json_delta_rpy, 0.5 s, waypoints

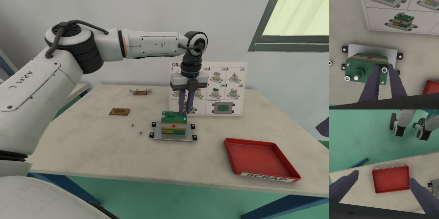R 400 -259 273, 0 1 -100, 0 100 1, 128. L 531 107 122, 0 0 -100, 58 -82 0, 21. Base. Head 24 38. Camera 149 35 429, 72 32 -62, 40 -92 0

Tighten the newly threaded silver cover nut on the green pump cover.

{"right": {"position": {"x": 0.1, "y": 0.3, "z": 0.0}}, "left": {"position": {"x": 0.0, "y": -0.6, "z": -0.1}, "rotation": {"roll": -0.1, "pitch": 0.0, "yaw": 63.7}, "grip": 0.00}, "head": {"pan": -0.1, "tilt": -0.1}}
